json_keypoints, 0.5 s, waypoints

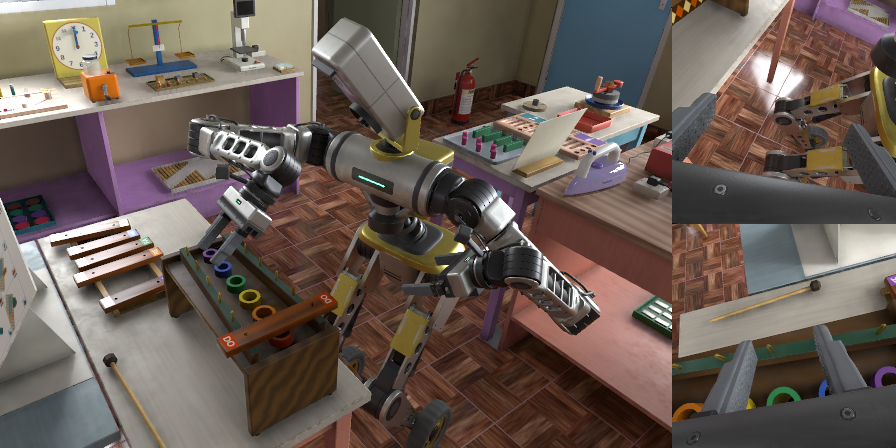R 518 -75 1005, 72 -20 -67, -27 -96 0, 50. L 245 239 959, -1 -85 -52, -100 -1 3, 110. Base. Camera 1016 625 1599, -66 -53 -53, -64 77 4
{"right": {"points": [432.4, -51.8, 1085.3, 527.7, -41.7, 1005.1, 509.1, -108.9, 1004.9]}, "left": {"points": [246.8, 341.1, 1021.5, 180.3, 238.5, 960.9, 310.2, 239.2, 956.4]}, "base": [0.0, 0.0, 0.000]}

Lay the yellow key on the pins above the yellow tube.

{"right": {"points": [425.8, -243.4, 1077.1, 521.4, -238.0, 996.9, 499.9, -304.4, 997.2]}, "left": {"points": [246.6, 341.1, 1021.7, 180.0, 238.6, 960.9, 309.9, 239.3, 956.5]}}
